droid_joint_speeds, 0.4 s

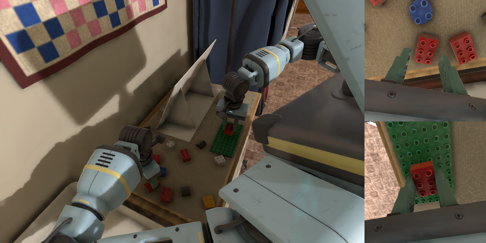R joints 122 21 -106 106 90 -75 -39, 445 -52 72, 0 -1 -100, 84 55 0, 30. L joints 96 66 -78 118 79 -87 -34, 432 325 61, 0 -1 -100, -100 -9 0, 46. Torso joints 394. Base. Camera 51 396 668, 63 -36 -69, -55 -83 -7

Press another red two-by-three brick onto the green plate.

[-0.06, 0.24, -0.04, -0.11, -0.06, 0.03, -0.29, 1.00, 0.00, 0.00, 0.00, 0.00, 0.00, 0.00, 0.00, 0.58, 0.000, 0.000, 0.000, 0.000]
